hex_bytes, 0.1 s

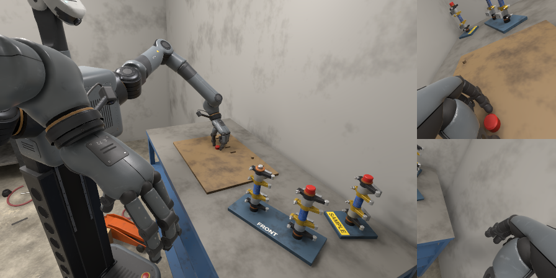R -97 255 248, 0 100 0, 90 0 -44, 96, tips 17 -13 122, 29 106 123, 6 107 125, -18 107 121. L 69 558 1060, -11 99 -8, -73 -2 68, 21, tips 17 -20 123, 26 -73 125, 6 -43 74, -13 -41 67. Base. Camera 586, 1 44 90, 100 -3 0

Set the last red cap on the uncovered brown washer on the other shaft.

805803802800800800000800800800800800800800800800800800800800800800800800800D1B7FF7E6800800824800800800800800800800800800800
